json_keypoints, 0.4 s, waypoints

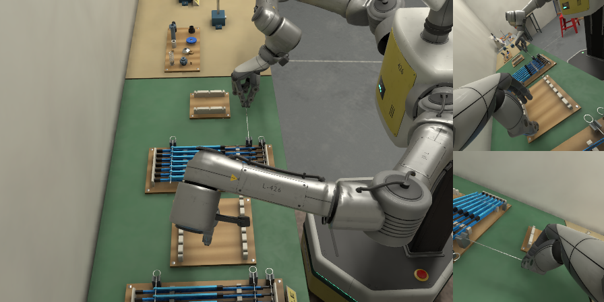R 517 -94 36, 2 25 -97, 100 -9 -1, 0, tips 17 44 135, 18 53 135, 7 48 73, -11 45 66. L 633 424 126, 0 -1 -100, 5 100 -1, 49, tips 13 -18 134, 25 -84 136, 7 -84 136, -11 -44 71. Base. Camera 622 1062 1002, -3 -70 -71, -100 4 0
{"right": {"points": [515.4, -124.3, 152.2, 507.4, -93.0, 36.2, 527.3, -94.9, 36.1], "thumb": [17.4, 44.2, 134.7], "index": [18.2, 53.5, 135.1], "middle": [7.0, 47.8, 72.9], "ring": [-10.6, 44.6, 65.5]}, "left": {"points": [633.3, 424.8, 245.5, 634.7, 458.5, 125.3, 631.6, 389.5, 125.7], "thumb": [13.3, -18.3, 134.3], "index": [25.4, -83.6, 135.8], "middle": [7.0, -83.7, 135.6], "ring": [-10.7, -43.7, 71.4]}, "base": [0.0, 0.0, 0.000]}

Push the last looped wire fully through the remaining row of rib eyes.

{"right": {"points": [515.6, -88.7, 152.9, 507.7, -57.5, 36.8, 527.6, -59.4, 36.7], "thumb": [17.7, 49.6, 132.9], "index": [18.2, 52.5, 135.1], "middle": [7.1, 47.4, 73.3], "ring": [-10.6, 44.6, 65.6]}, "left": {"points": [633.4, 425.0, 245.4, 634.8, 458.9, 125.1, 631.7, 389.5, 125.6], "thumb": [12.8, -17.8, 134.5], "index": [25.4, -83.7, 135.7], "middle": [7.0, -83.8, 135.5], "ring": [-10.7, -43.7, 71.5]}, "base": [0.1, 0.2, 0.000]}
